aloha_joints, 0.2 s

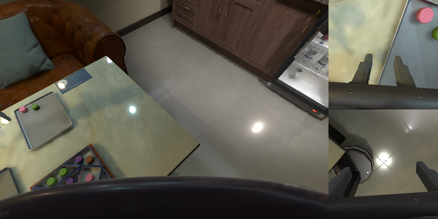R joints -15 147 10 83 -83 55 100, 451 -441 485, 1 0 -100, 0 -100 0, 110. L joints 74 49 -129 12 -61 46 -60, 439 685 91, 1 0 -100, 77 -63 0, 36. Torso joints 750. Base. Camera 115 -6 696, 52 -1 -85, -2 -100 0
[1.290, 0.861, -2.256, 0.210, -1.060, 0.800, -1.049, 0.33, -0.264, 2.559, 0.176, 1.446, -1.448, 0.958, 1.748, 1.00, 0.750, 0.000, 0.000, 0.000]

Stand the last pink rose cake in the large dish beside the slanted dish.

[1.290, 0.856, -2.268, 0.211, -1.053, 0.808, -1.038, 0.33, -0.275, 2.564, 0.178, 1.438, -1.446, 0.961, 1.747, 1.00, 0.750, 0.030, 0.025, -0.044]
